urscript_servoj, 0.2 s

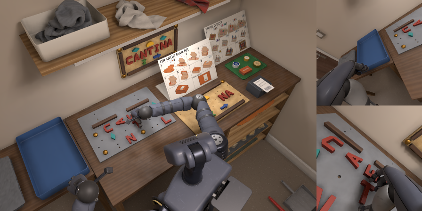R joints 76 43 -77 108 46 -88 77, 580 -181 34, 0 0 -100, 97 -26 0, 42, tips 15 8 124, 15 86 125, 7 44 74, -10 40 66, -21 39 60. L joints 116 82 -68 135 97 -99 53, 360 300 253, 0 0 -100, -100 0 0, 96, tips 15 12 123, 21 -106 124, 4 -106 125, -13 -107 122, -28 -104 102. Torso joints 572. Base. Camera -139 368 1246, 45 -46 -76, -74 -67 -3
servoj([1.3344, 0.7506, -1.3444, 1.8824, 0.7971, -1.5379, 1.3396]) # right
rq_move(145) # right
set_thumb([0.015, 0.008, 0.124]) # right
set_index([0.015, 0.086, 0.125]) # right
set_middle([0.007, 0.044, 0.074]) # right
set_ring([-0.010, 0.040, 0.066]) # right
set_little([-0.021, 0.039, 0.060]) # right
servoj([2.0227, 1.4242, -1.1909, 2.3490, 1.6871, -1.7229, 0.9265]) # left
rq_move(0) # left
set_thumb([0.015, 0.012, 0.123]) # left
set_index([0.021, -0.106, 0.124]) # left
set_middle([0.004, -0.106, 0.125]) # left
set_ring([-0.013, -0.107, 0.122]) # left
set_little([-0.028, -0.104, 0.102]) # left
set_torso([0.572])
set_base([0.000, 0.000, 0.0000])

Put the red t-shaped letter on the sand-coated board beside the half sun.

servoj([1.3268, 0.7472, -1.3476, 1.8805, 0.7864, -1.5388, 1.3511]) # right
rq_move(144) # right
set_index([0.015, 0.086, 0.126]) # right
servoj([2.0229, 1.4246, -1.1907, 2.3482, 1.6874, -1.7235, 0.9261]) # left
set_base([0.000, 0.000, 0.0001])
